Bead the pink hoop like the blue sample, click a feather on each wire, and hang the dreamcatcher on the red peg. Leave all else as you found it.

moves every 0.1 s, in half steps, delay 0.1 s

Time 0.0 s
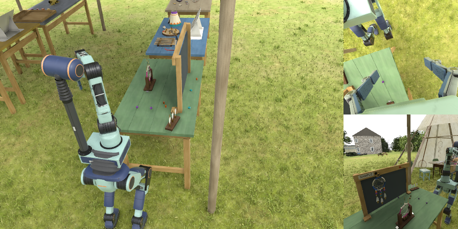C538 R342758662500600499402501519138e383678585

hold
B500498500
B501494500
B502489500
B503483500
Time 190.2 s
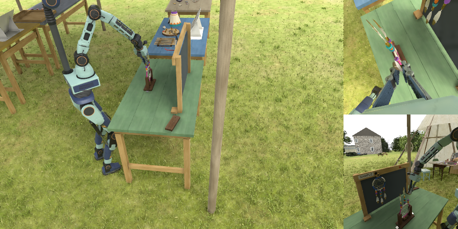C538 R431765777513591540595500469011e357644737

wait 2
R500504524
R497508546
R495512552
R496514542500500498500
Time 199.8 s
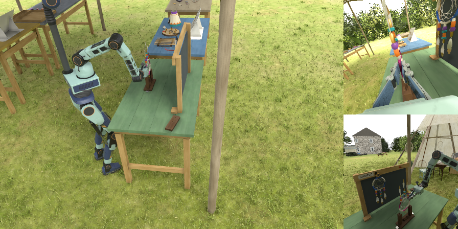C538 R430777781515519597599494485009e392680699

R497464470496500465500
R495470467496500463500
R497470468496498461500
R497472468494498461500
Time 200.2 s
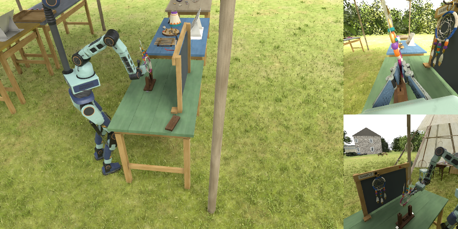C538 R429769774520517596594469486009e387674695

R497476470496500465500
R496484481498500480500
hold
R500500500500500498500
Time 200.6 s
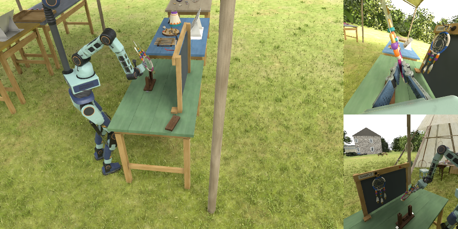C538 R429765769524516596586451487009e384671693

hold
hold
R499490488497500486500
R498480476495500469500
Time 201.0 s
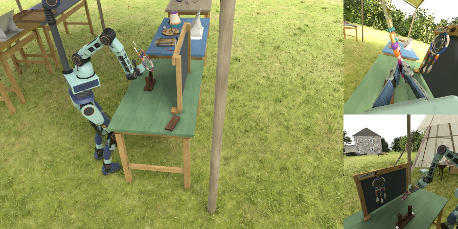C538 R429765769524515596585449487009e384671693

R499476468494500463500
R499478468494500463500
R499480470494500463500
R501482470496500463500
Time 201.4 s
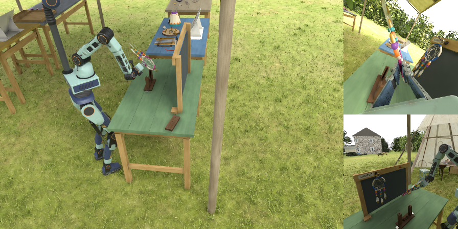C538 R429760762528513595568427489009e380668689

R501482472496500463500
R503484472494500463500
R503486472494500463500
R503484470494500461500
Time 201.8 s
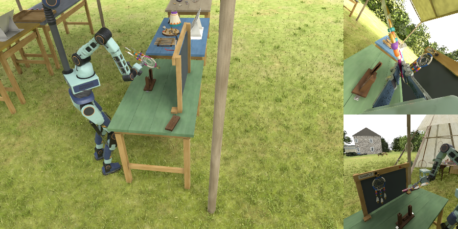C538 R429757757531509595548413492009e378668686

R505486472494500463500
R507488473494500463500
R507488473494500461500
R507490473494502463500
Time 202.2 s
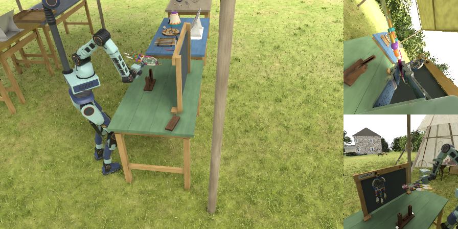C538 R431754750533503594519402497009e376669682

R507490473494502463500
R509490473494500463500
R511490473494500463500
R511492475494502463500
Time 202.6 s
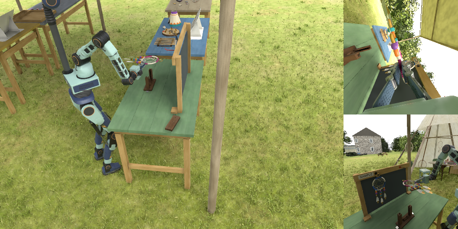C538 R432751744534498594491400502009e375672678

R511494475494502463500
R513494475492500463500
R514494477492500463500
R516494478494502463500
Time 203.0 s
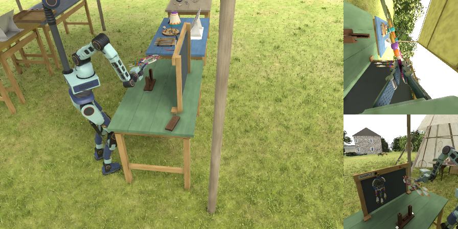C538 R435750739533494594464407507009e376675675

R516496478494502463500
R516496478494500463500
R518496478494500463500
R520498478492502463500
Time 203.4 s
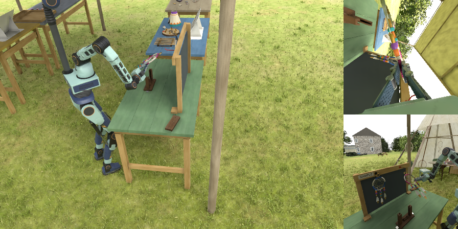C538 R438749734531489594439421511009e377680671

R520498478494502463500
R520498480494502465500
R522498480494502465500
R524498480492502463500
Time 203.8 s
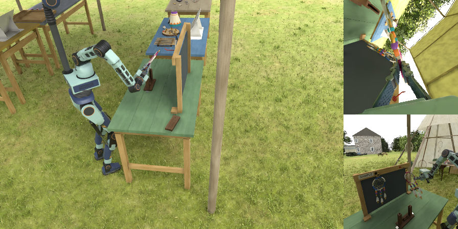C538 R443749730528486595420442515009e378685669

R526498483492502463500
R526498485492500463500
R528498485494500465500
R530500485494502465500
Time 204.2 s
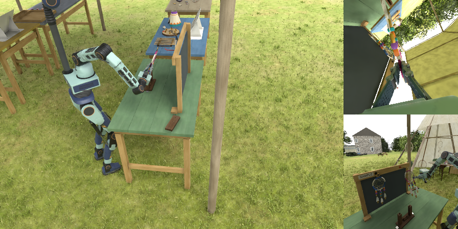C538 R448748726524483596407468518009e380691668

R531500487494502465500
R533500487494502465500
R544500486495502473500
R554500487496502481500
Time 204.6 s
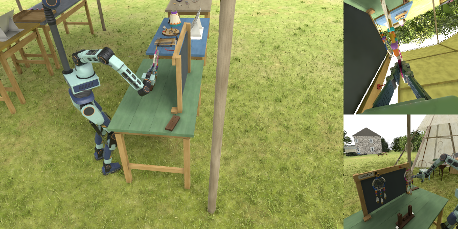C538 R455748723520482596402494519009e383698667

R555500490
R549500491
R533500495
R514500499
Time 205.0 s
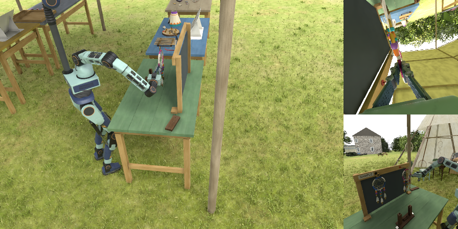C538 R466748721518483597402500519009e387705670

R504500498
hold
hold
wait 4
R510502499
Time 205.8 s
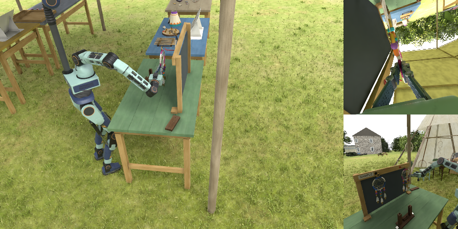C538 R467748721519482597402500519009e387705670

R522504498
R530506497
R535506496
R537506494
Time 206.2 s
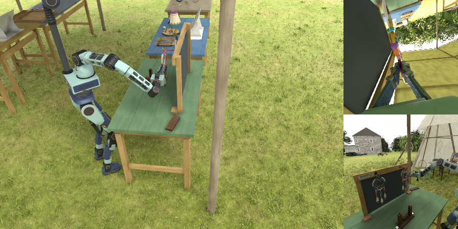C538 R472749721519483597402500519009e390712672

R539508492
R539510494
R535512494502502498500
R524514496
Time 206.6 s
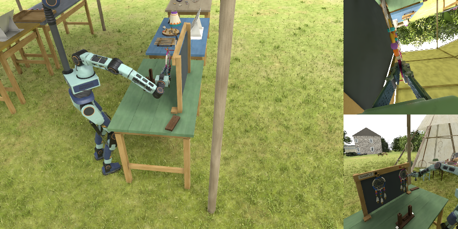C538 R480751720518483597402500518009e394724676

R514516497
R506512499
R502510498
hold
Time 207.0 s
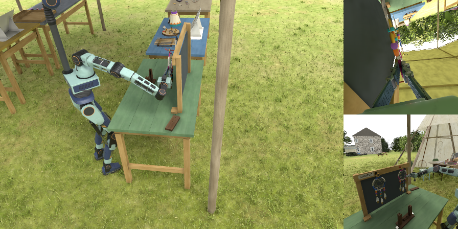C538 R483754719519482597402500519009e395729678

hold
hold
R500500500500500500540
R500500500500500500540
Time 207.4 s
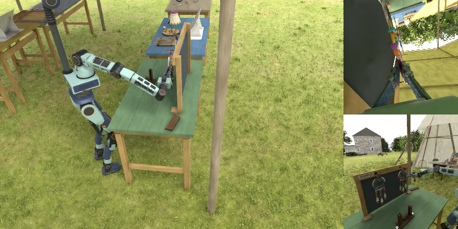C538 R483754719519482597402500519009e395729678

R500500500500500500540
R500502500500500500540
R502502500500500502533
hold
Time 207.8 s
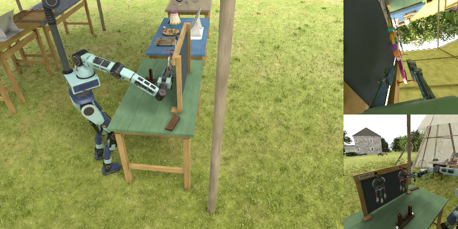C538 R483754719519482597402500519057e395729678

R500500500
hold
R499502490
R496504476
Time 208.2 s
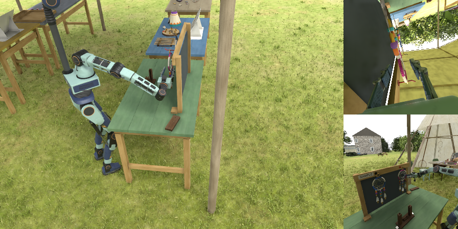C538 R483754719519482597402500519062e395729678

R492508463
R486510458
R476510457
R458510461
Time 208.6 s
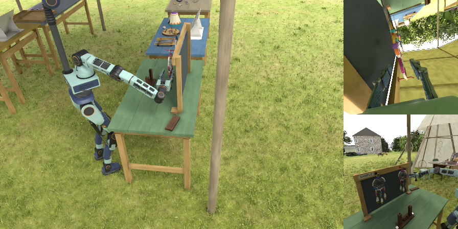C538 R480756710519482597402499519062e393733675

R441508466
R425508470
R428506477
R445504484498498500500
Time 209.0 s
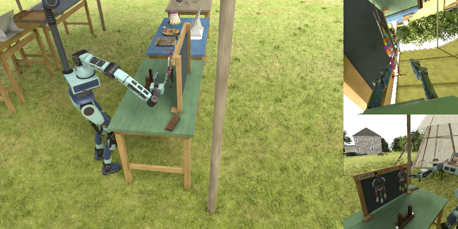C538 R466757704520482596402499520062e386720665

R467504493
R486502497
hold
hold
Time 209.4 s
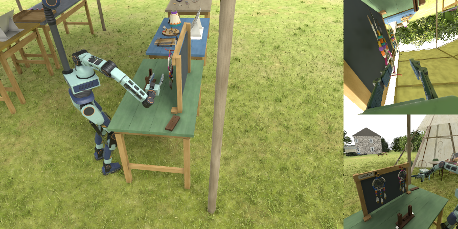C538 R462758702519482596402500520062e384717663

hold
hold
hold
hold
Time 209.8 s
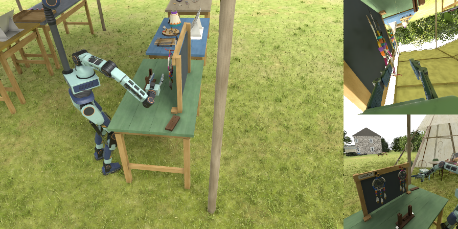C538 R462758702519482597402500519062e384717663

hold
hold
hold
hold
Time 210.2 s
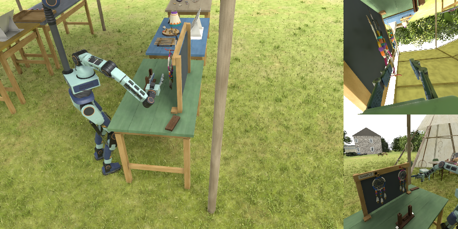C538 R462758702519482597402500519062e384717663

done
